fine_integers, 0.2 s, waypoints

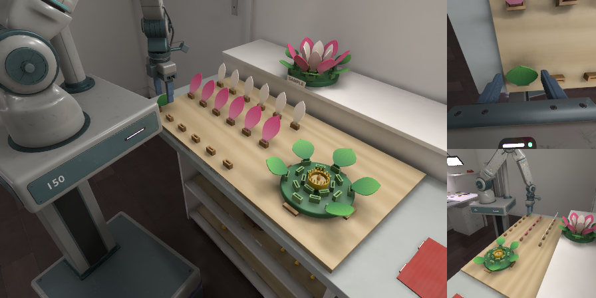R -16 391 65, -1 -5 -100, 97 -22 0, 65. Base. Camera 689 -186 549, -48 61 -63, 79 61 -2
-1565,39126,6469,24304,19344,-564,6497,0,0,0

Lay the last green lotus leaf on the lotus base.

-1555,39043,5381,24310,19352,-551,6497,20,4,1
